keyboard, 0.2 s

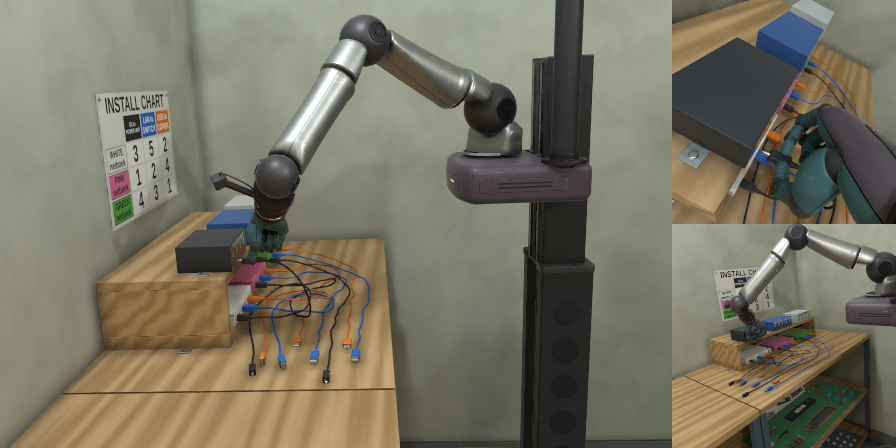R -186 347 1196, -29 96 2, -1 -3 100, 2, tips 18 34 106, 20 56 108, 6 45 62, -10 43 56, -22 42 51. Base. Camera 496, -1 22 97, 100 5 0

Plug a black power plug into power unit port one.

> a3 f1 x2
